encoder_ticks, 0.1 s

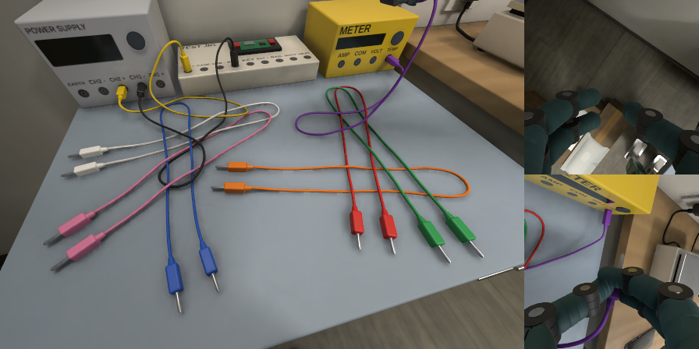R joints 96 57 -96 106 -113 102 -40, 483 -313 168, 21 -65 -73, 25 -69 68, 0, tips 0 -7 144, 12 -3 141, -12 12 147. L joints 111 88 -104 108 -92 83 -18, 449 424 239, 13 31 -94, 53 -82 -20, 18, tips 0 18 146, 12 -18 147, -12 -17 147. Torso joints 487. Base. Head -15 52. Camera 181 -19 237, 59 -15 -79, -25 -97 0
3138,2699,961,3258,763,3208,1590,0,0,-7,144,12,-3,141,-12,12,147,3307,3044,863,3271,1007,2988,1838,18,0,18,146,12,-18,147,-12,-17,147,487,0,0,2048,1882,2643

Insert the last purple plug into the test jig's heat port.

3164,2652,937,3202,767,3184,1346,0,0,18,128,12,-15,134,-12,-20,129,3308,3044,863,3271,1007,2988,1837,18,0,18,146,12,-18,147,-12,-17,147,487,0,0,2048,1884,2643
